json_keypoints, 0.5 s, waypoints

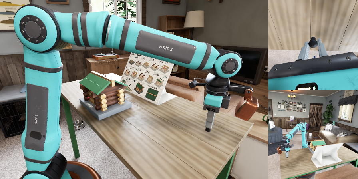R 584 -436 84, 0 0 -100, 97 26 0, 26. Camera 77 -614 405, 59 72 -37, 77 -64 -2
{"arm": {"points": [584.4, -435.8, 204.5, 562.0, -442.1, 84.5, 606.3, -430.2, 84.4]}}

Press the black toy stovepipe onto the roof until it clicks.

{"arm": {"points": [530.2, -261.7, 284.6, 510.4, -266.8, 164.7, 549.1, -256.5, 164.6]}}
